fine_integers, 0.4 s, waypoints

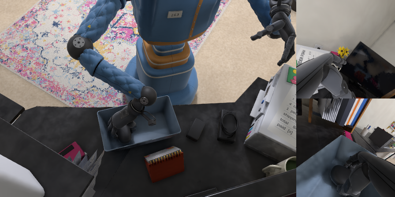R 590 -381 28, 14 -1 -99, -1 -100 1, 47, tips 17 15 124, 26 78 125, 6 79 125, -15 79 121. L 544 145 358, 43 -84 -32, -88 -47 6, 96, tips 17 13 122, 29 -106 124, 6 -107 125, -18 -107 121. Camera 955 -404 1009, -44 15 -88, 26 96 3
58958,-38134,2799,31271,-81,2185,4705,1714,1500,12376,2642,7843,12463,560,7867,12451,-1542,7859,12079,54385,14544,35761,18533,-10578,12876,9600,1684,1261,12197,2905,-10594,12350,560,-10686,12460,-1800,-10704,12098

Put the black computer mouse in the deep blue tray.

58933,-38139,2776,31265,-74,2161,5750,1712,838,12381,2659,8430,12483,560,8384,12479,-1560,8355,12091,54384,14530,35762,18541,-10594,12874,9600,1684,1261,12197,2905,-10594,12350,560,-10686,12460,-1799,-10704,12098
